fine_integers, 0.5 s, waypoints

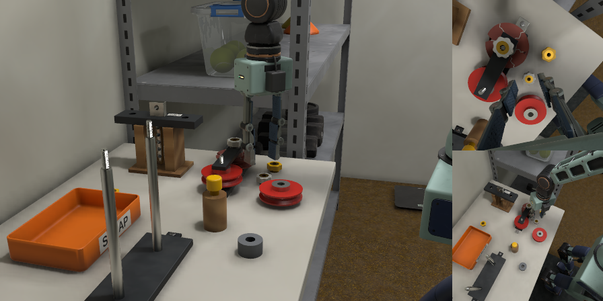R 424 10 68, 0 0 -100, -51 -86 -1, 44. Base. Camera 22 854 405, 47 -82 -34, -87 -49 -1
42389,996,6849,-30223,8368,-31,4408,0,0,0

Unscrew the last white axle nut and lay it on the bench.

47072,-444,11759,-20920,23348,22,4411,0,-2,0
